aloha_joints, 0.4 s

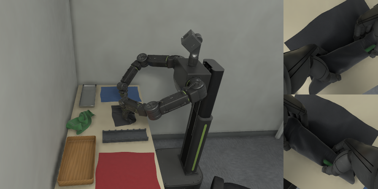R joints 82 36 -118 83 107 -58 45, 450 -154 25, -74 22 -63, 65 4 -76, 22, tips 13 17 105, 19 57 107, 3 46 105, -10 46 102, -25 58 94. L joints 67 12 -93 70 88 -68 67, 451 -53 27, -72 -30 -62, -65 2 76, 26, tips 14 -11 105, 19 -50 106, 3 -47 106, -11 -48 103, -25 -57 94. Torso joints 737. Base. Camera 636 1297 1069, -16 -84 -52, -99 14 7
[1.161, 0.208, -1.626, 1.218, 1.540, -1.187, 1.166, 0.32, 0.014, -0.011, 0.105, 0.019, -0.050, 0.106, 0.003, -0.047, 0.106, -0.011, -0.048, 0.103, -0.025, -0.057, 0.094, 1.436, 0.635, -2.054, 1.441, 1.862, -1.007, 0.788, 0.27, 0.013, 0.017, 0.105, 0.019, 0.057, 0.107, 0.003, 0.046, 0.105, -0.010, 0.046, 0.102, -0.025, 0.058, 0.094, 0.737, 0.000, 0.000, 0.000]

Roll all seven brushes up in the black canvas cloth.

[1.142, 0.190, -1.602, 1.156, 1.604, -1.233, 1.125, 0.13, 0.014, -0.017, 0.104, 0.018, -0.047, 0.105, 0.003, -0.045, 0.105, -0.010, -0.046, 0.102, -0.025, -0.057, 0.094, 1.424, 0.605, -2.056, 1.378, 1.943, -1.071, 0.745, 0.26, 0.013, 0.017, 0.105, 0.019, 0.057, 0.107, 0.003, 0.045, 0.104, -0.010, 0.046, 0.102, -0.025, 0.058, 0.094, 0.738, 0.000, 0.000, 0.000]
